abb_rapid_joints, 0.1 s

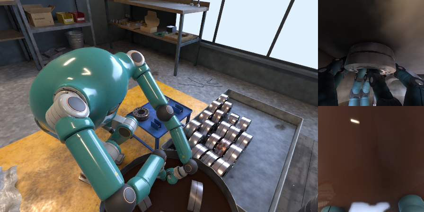R joints 95 47 -88 104 52 -69 -86, 443 -81 225, 1 2 -100, -100 9 -1, 4, tips 0 -11 145, 12 11 147, -12 10 147. L joints 101 5 -79 21 -69 81 -38, 438 -85 211, -65 -28 -71, 41 -91 -2, 92, tips 0 54 145, 12 -56 147, -12 -54 147. Torso joints 68. Base. Camera 575 -547 1114, -24 76 -60, 94 34 5
T_ROB_R: MoveAbsJ [95.3,47.2,-87.7,104.4,51.8,-68.9,-85.6], vmax, fine, tool0;
T_ROB_R: g_MoveTo 3.9;
T_ROB_R: Set_thumb [0.0,-10.7,145.0];
T_ROB_R: Set_index [11.5,10.9,147.0];
T_ROB_R: Set_middle [-11.5,9.7,146.8];
T_ROB_L: MoveAbsJ [100.8,5.3,-79.0,20.5,-69.0,81.1,-38.2], vmax, fine, tool0;
T_ROB_L: g_MoveTo 91.5;
T_ROB_L: Set_thumb [0.0,53.5,145.4];
T_ROB_L: Set_index [11.5,-56.0,147.1];
T_ROB_L: Set_middle [-11.5,-54.1,147.3];
Set_torso [68.4];
Set_base [0.0,0.0,0.0];

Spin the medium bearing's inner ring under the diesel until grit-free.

T_ROB_R: MoveAbsJ [96.4,46.9,-90.6,103.4,51.9,-66.9,-96.9], vmax, fine, tool0;
T_ROB_R: g_MoveTo 41.9;
T_ROB_R: Set_thumb [0.0,-31.3,149.9];
T_ROB_R: Set_index [11.5,20.4,150.0];
T_ROB_R: Set_middle [-11.5,36.6,151.6];
T_ROB_L: MoveAbsJ [101.2,5.8,-78.9,21.2,-68.7,81.5,-37.9], vmax, fine, tool0;
T_ROB_L: g_MoveTo 76.9;
T_ROB_L: Set_thumb [0.0,4.8,133.8];
T_ROB_L: Set_index [11.5,-13.2,141.1];
T_ROB_L: Set_middle [-11.5,-13.2,141.3];
Set_base [0.1,0.0,0.0];
